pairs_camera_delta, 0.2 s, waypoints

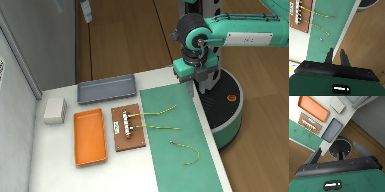R -215 -256 1099, 13 68 72, -79 -36 49, 110. L 148 -15 1022, 13 68 72, 93 -34 15, 24. Camera 912, -13 -69 -72

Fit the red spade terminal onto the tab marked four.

R: position x=+0 y=+0 z=+0 rotation rx=-0.1 ry=+0.0 rz=+0.0 | L: position x=-39 y=+38 z=+11 rotation rx=-2.1 ry=-12.0 rz=-12.5 grip=+1
